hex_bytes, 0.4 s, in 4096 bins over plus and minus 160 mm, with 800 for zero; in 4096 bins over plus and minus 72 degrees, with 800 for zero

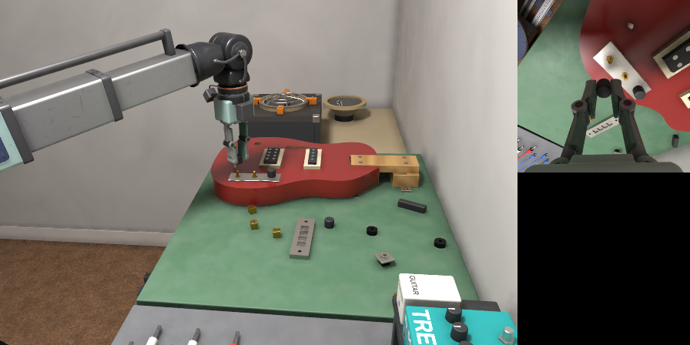R -68 407 934, 0 100 -1, 76 1 66, 18. Base. Camera 526, -2 44 90, 100 5 0

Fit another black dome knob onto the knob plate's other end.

85A8308CF800800800FFF800800800
